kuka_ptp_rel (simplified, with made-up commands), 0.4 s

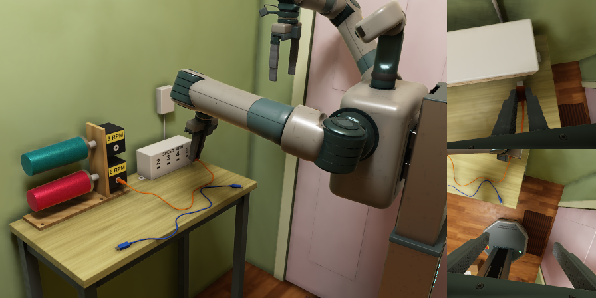R joints 132 37 -89 116 -49 98 -98, 417 -150 402, 0 0 -100, 0 -100 0, 128. L joints 99 4 -113 77 91 -64 69, 710 -54 51, 25 -3 -97, -10 -100 0, 17. Torso joints 677. Base. Camera -209 1155 712, 50 -77 -38, -83 -56 4

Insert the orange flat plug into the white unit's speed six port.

L: PTP_REL {A1 -0.64, A2 -0.81, A3 0.47, A4 -3.28, A5 0.66, A6 -0.56, A7 -2.02}
L: GRIP(0.0)
